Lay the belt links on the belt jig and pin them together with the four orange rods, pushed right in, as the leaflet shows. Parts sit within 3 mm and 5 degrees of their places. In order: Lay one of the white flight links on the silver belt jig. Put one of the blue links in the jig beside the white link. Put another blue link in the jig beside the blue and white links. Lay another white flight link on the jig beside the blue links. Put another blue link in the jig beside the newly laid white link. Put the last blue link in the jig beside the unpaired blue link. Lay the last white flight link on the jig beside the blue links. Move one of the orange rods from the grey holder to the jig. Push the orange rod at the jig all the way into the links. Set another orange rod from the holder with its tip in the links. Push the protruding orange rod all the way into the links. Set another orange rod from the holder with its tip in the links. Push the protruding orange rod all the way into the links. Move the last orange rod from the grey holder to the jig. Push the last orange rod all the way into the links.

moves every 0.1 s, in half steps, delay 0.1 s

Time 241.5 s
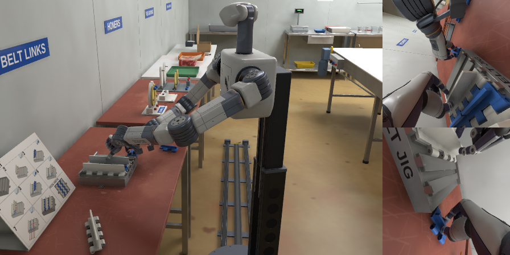C521 R424705691489582556402499482000t516538624i516558626m506544568r490541561l478540555e494656741 L404689645440579513490508401009t515470624i515436626m506457574r490460566l479461560e492626572

L500500500e485462499
Le486464502
Le487466505
Le486470506
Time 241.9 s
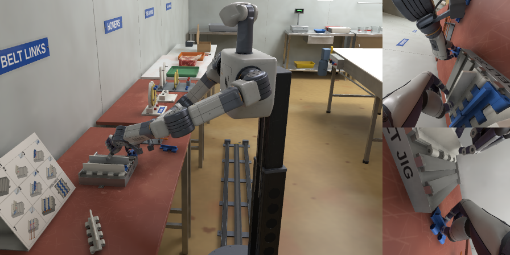C521 R424705691489582556402499482000t516538624i516558626m506544568r490541561l478540555e494656741 L404689645440579513490508401009t515470624i515436626m506457574r490460566l479461560e489618573

Le488472507
Le489472508
Le492472507
Le491476509
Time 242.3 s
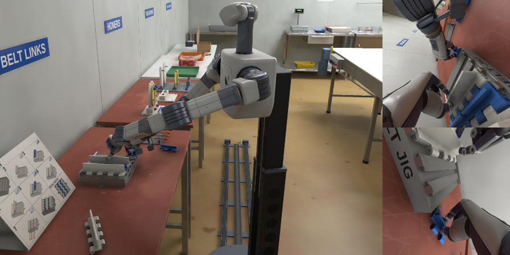C521 R424705691489582556402499482000t515538624i516558626m506544568r490541561l478540555e494656741 L404689645440579513490508401009t515470624i515436626m506457574r490460566l479461560e487613574

Le490476511
Le492474512
Le491476513
L500498500t500501500e492478512
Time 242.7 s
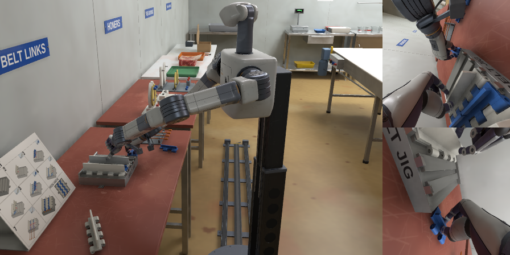C521 R424705691489582556402499482000t516538624i516558626m506544568r490541561l478540555e494656741 L404689645440579513489508401009t515470624i515436626m506457574r490460566l479461560e485607577

L500478500e494466504
L500454500e496450494
L501460494500496500500
L503482486501492498500
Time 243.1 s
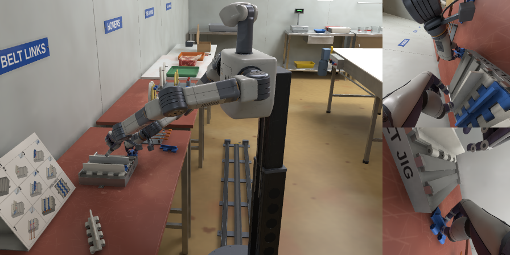C521 R424705691489582556402499482000t516538624i516558626m506544568r490541561l478540555e494656741 L404682645439579512491508401010t515471624i515436626m506457574r490460566l479461560e484600576

R500486500 L502498468501484498500
R500466500 L504504451498476499500
R497436496500496500500 L508506439498468499500
R493412492500492500500e476472513 L508508430498462499500
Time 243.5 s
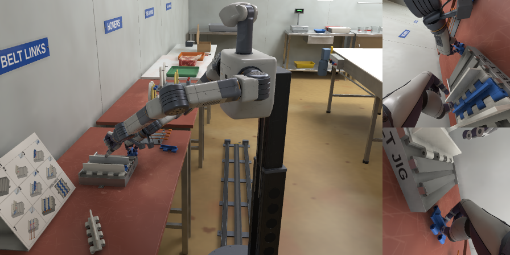C521 R424701691489582556402500481000t515538624i516558626m506544568r490541561l478540555e494656742 L405682637439579503504507400010t515471624i515436626m506457574r490460566l479461560e485598572

R487420485500484500500e472470511 L508508426498462499500
R482446478500476500500 L508508426498462499500
R477476471500468500500 L508508426498460499500
R472492466500464500500 L505508427498460499500
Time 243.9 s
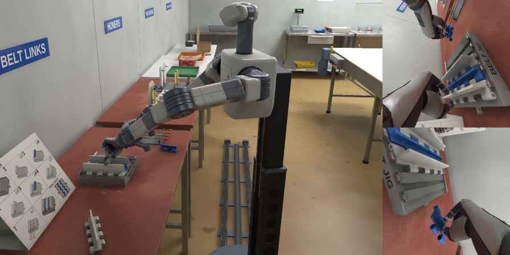C521 R420686687481582553405499468000t515538624i516558626m506544568r490541561l478540555e489650744 L406684620441579486532507405010t515471624i515436626m506457574r490460566l479461560e490598561

R470498465498462499500 L506508425498462499500
R468498464498462499500 L506508425498462499500
R470500465499462502500t500505498i501495498 L506508425499460497500
R470502465499460502500t500506498i501494498m500500499r500501499l501500499 L505508427499460497500
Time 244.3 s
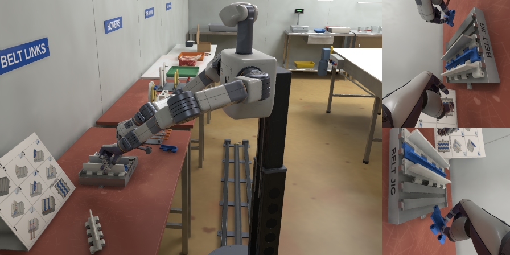C521 R413686680467583546418500443000t515538624i516558626m506544568r490541561l478540555e486647745 L407686603449580468558505419010t515471624i515436626m506457574r490460566l479461560e495600554

R472502466497460501500t500507498m500500498 L505508427498462499500
R470500465497462501500i501493498r500501498l500500498 L506508425498462499500
R470498465498462499500t501508498m500500498r500501498 L505508427498462499500
R470500465498460499500m500500498l500501498 L504508424498460499500
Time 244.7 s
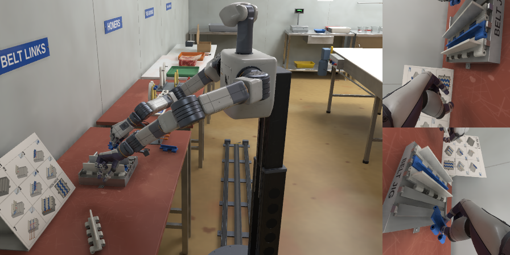C521 R406686672455583534438499422000t515539624i516558626m506544567r490542559l479540554e484644746 L409687587461580455579504439010t515471624i515436626m506457574r490460566l479461560e498602549

R469500467499460502500r500501498e477470497 L504508424496460498500e504504496
R470500465499462502500 L504506424496460498500e500502500
R469500467498462499500 L503506426498462499500e500504500
R470500465498462499500 L504508424498462499500
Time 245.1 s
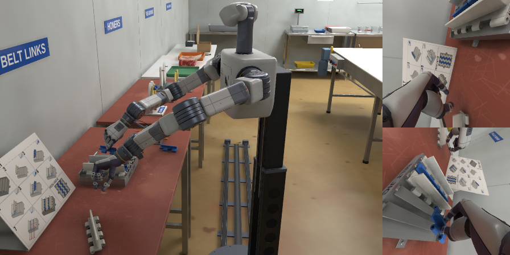C521 R399686663447583518466498406000t515539624i516558626m506544565r490543557l478541552e477636745 L410689568479580443595502467010t515471624i515436626m506457574r490460566l479461560e500604548

R472504471497466501500 L503508421498460499500
R478510476497472501500 L505508422498460499500
R485516486500482500500 L504508424498462499500
R493514492500490500500t500505498i500494498 L504508424496462498500e491508513
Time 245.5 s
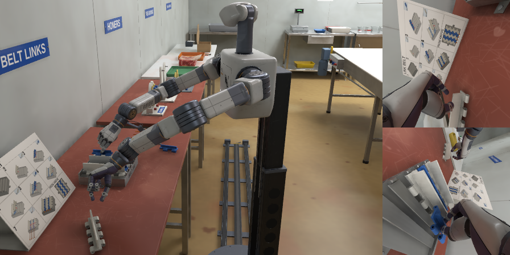C521 R393688657444583506486497401000t515539624i516558626m506544565r490543557l478541552e472631741 L411691551497579439600501496010t515471624i515436626m506457574r490460566l479461560e500607548

R497510496t500504498i500495498m500500501r500499501l500499501 L504508424498462499500
Rm500500502r500499502l500499502 L501506425498462499500
L503506430498464499500
Rr500500502 L502506436498468499500
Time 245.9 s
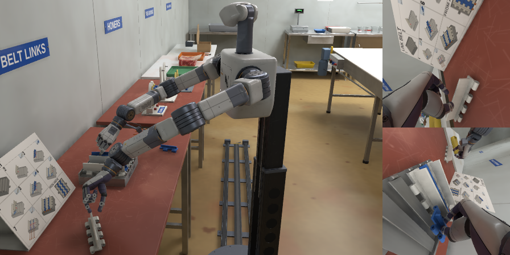C521 R393689657444583504488497401000t515539624i516557625m506544567r490542559l478540554e472631740 L413692535515578440597501524010t515471624i515436626m506457574r490460566l479461560e498610552

L503504453498478499500
L503502470498486499500
L500500487
L500500496500498500500
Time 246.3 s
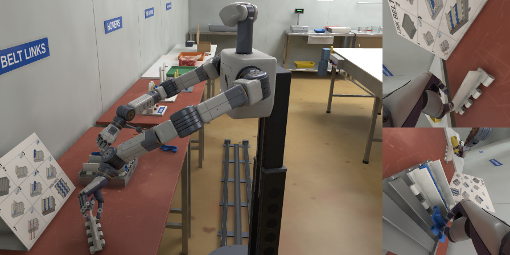C521 R393689657444583505488497401000t515539624i516557625m506544567r490542560l478540554e472631740 L413693528522578441593500536010t515471624i515436626m506457574r490460566l479461560e497612554

L500500500
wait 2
R502502501499500502500
R503504499498500504500
R504506500499498506500
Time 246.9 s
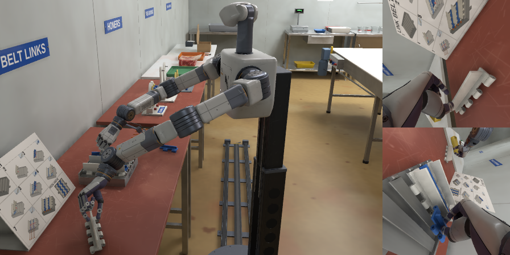C521 R393690657443582504488497401000t515539624i516557625m506544567r490542560l478540554e473632740 L413693528523578442593500536010t515471624i515436626m506457574r490460566l479461560e497613554

R504508500498498508500
R502512501
R500512500
R501510498499500502500
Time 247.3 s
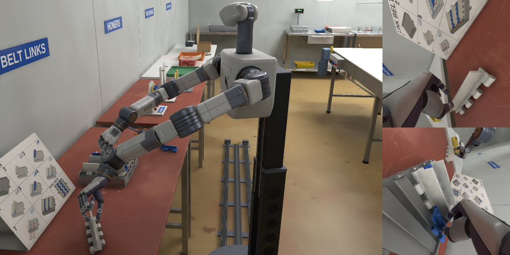C521 R394691657440580503489495401000t515539624i516557625m506544567r490542560l478540554e474634741 L413693528522578441593500536010t515471624i515436626m506457574r490460566l479461560e497613554

R501508498
R500504500
R499502502
hold
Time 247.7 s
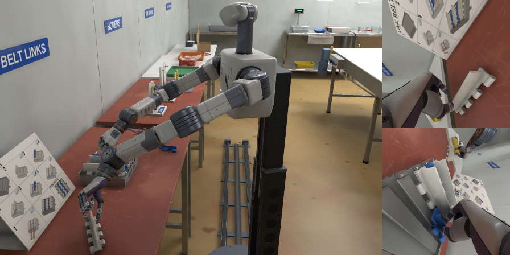C521 R393693657439580503489495401000t515539624i516557625m506544567r490542560l478540554e474635741 L413693528522578441593500536010t515471624i515436626m506457574r490460566l479461560e497613554

hold
R500506500
R500510500
R500512500
R500510500501502498500t501504499i501498499m500500501
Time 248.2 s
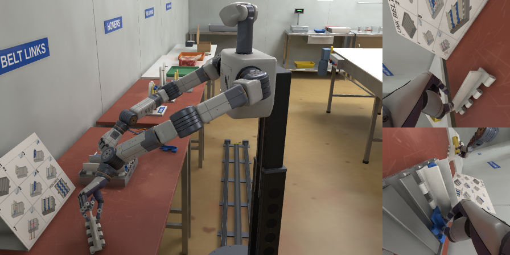C521 R393695657439580503489495401000t515539624i516557625m506544567r490542560l478540554e474635740 L413693528522578441593500536010t515471624i515436626m506457574r490460566l479461560e497613554

R500508500t500501500i500499500
R500502500500500500500t500499500i500501500m500500499
Rt500496500i499503500m500500499
R500502500t500496500i500504500
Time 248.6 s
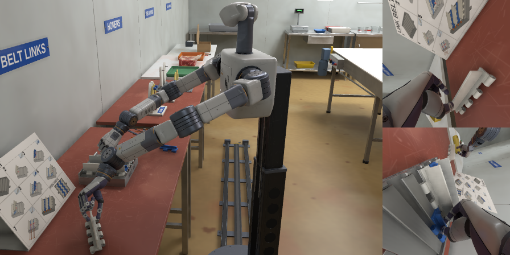C521 R394696657440580504488495401000t515538624i516558625m506544567r490542560l478540554e475636740 L413693528522578441593500536010t515471624i515436626m506457574r490460566l479461560e497613554

hold
Rt500498500i500503500
hold
Ri499502500
hold
Ri499502501
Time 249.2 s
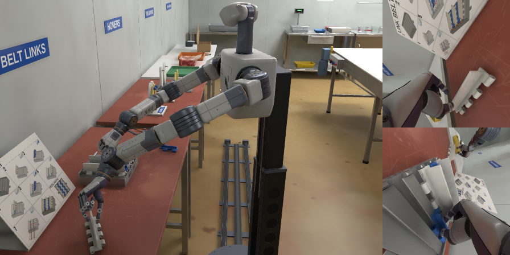C521 R394696657440580504488495401003t515534624i515562625m506544567r490542560l478540554e475636740 L413693528522578441593500536010t515471624i515436626m506457574r490460566l479461560e497613554

hold
R499496497t500496500i499504500m500500502r500499502l500500501
R500484500i499505500m500501503r500500502l501499503
R505470503t500496500i499502500m500501504r500500502l501498503
R518470513500502500500i500500501r500500502l501499503
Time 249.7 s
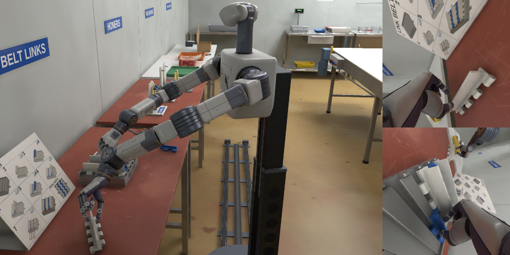C521 R394694657440580503488495401009t515531624i515566625m507544569r490541562l479540556e474635740 L413693528522578441593500536010t515471624i515436626m506457574r490460566l479461560e497613554

R533480528501502498500i500498500m500500502l500500502
R555492543502504496500m500500502r499500502l500500502
R571500555
R582506560500506496500m500500502r500500502l500500501
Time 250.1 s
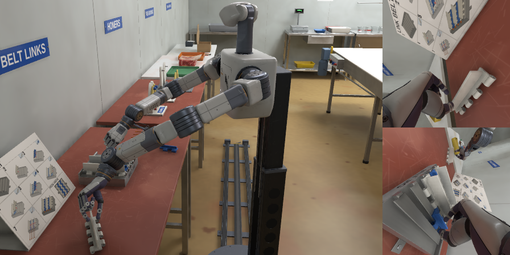C521 R403690664441581505486496401009t515530624i515564625m507545572r490541564l479539559e478635748 L413693527522578442593500536010t515471624i515436626m506457574r490460566l479461560e497613554

R586504565500506496500r500499501
R588504566502506496500r500499501
R586504565502506496500m499499501r500499501
R586504565500506496500
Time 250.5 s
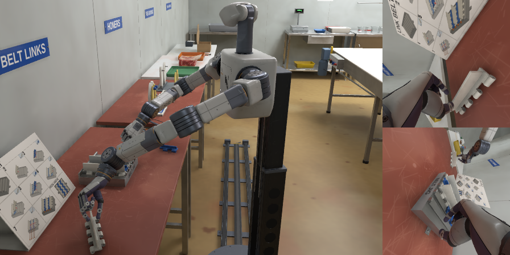C521 R421691677443582508482497402009t515530624i515564625m507545573r490541566l479539559e491635764 L413693528522578441593500536010t515471624i515436626m506457574r490460566l479461560e497613554

R586504565500506496500
R586506565502506496500
R586506565502506496500
R586504565502506496500
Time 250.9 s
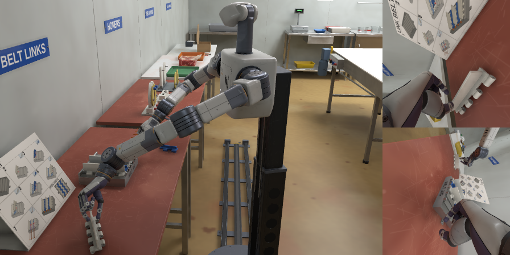C521 R443692693446584511477498403009t515530624i515564625m506544574r490540566l479539559e509628781 L413693528522578442593500536010t515471624i515436626m506457574r490460566l479461560e497613554

R586504565502506496500
R584504564500506496500
R584506561500506496500
R570508552502504496500
